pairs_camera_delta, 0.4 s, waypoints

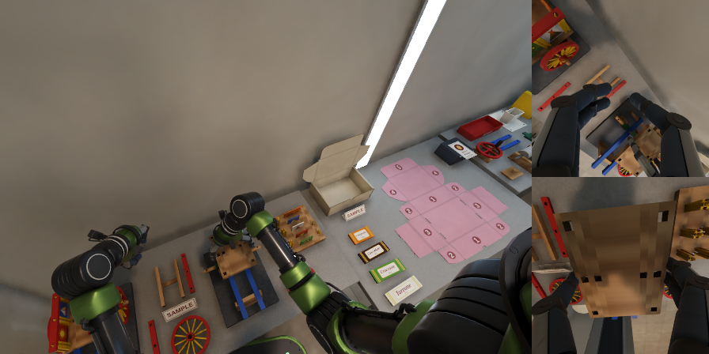R -114 244 822, 0 63 78, 90 -33 27, 113, tips 0 -66 146, 12 65 147, -12 65 147. L -364 202 698, -19 35 92, 34 -85 40, 26, tips 0 22 145, 12 -20 146, -12 -21 146. Base. Head -10 51. Camera 1793, 0 -62 -78

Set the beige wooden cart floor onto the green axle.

R: position x=-6 y=+1 z=-1 rotation rx=+0.4 ry=+0.2 rz=-0.5 grip=-15 thumb thumb_x=+0 thumb_y=+16 thumb_z=+3 index index_x=+0 index_y=-17 index_z=+3 middle middle_x=+0 middle_y=-16 middle_z=+3 | L: position x=-6 y=+2 z=+1 rotation rx=+0.1 ry=+0.3 rz=-0.1 grip=-1 thumb thumb_x=+0 thumb_y=-1 thumb_z=+0 index index_x=+0 index_y=+0 index_z=+0 middle middle_x=+0 middle_y=+2 middle_z=+0 | base forward=+0 left=+1 turn_left=+0.0
